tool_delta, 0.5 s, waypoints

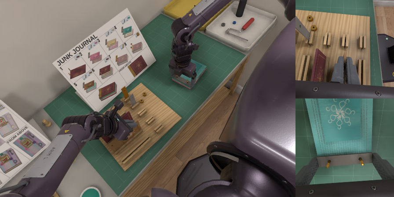R 62 794 576, 0 100 0, 78 0 -62, 104. L -154 720 322, 43 82 38, 67 0 -75, 4. Base. Camera 831, -11 85 51, 99 13 0

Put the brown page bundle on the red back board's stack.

R500500501500500500506 L500500500500500500496 B500500500
